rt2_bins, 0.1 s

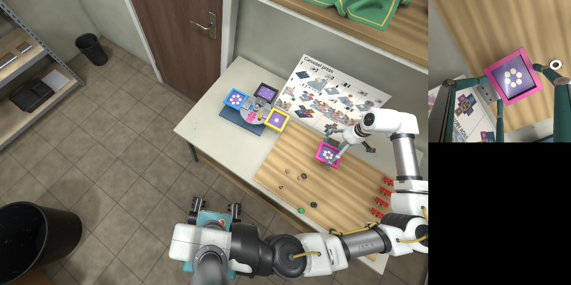R 527 -523 85, 0 -1 -100, -17 99 -1, 96, tips 0 -34 199, 79 46 198, -33 20 199. Base. Camera 135 -4 958, 36 6 -93, 16 -99 -1

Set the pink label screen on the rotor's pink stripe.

0 132 147 130 128 128 127 136 128 128 128 128 128 128 128 128 128 128 128 128
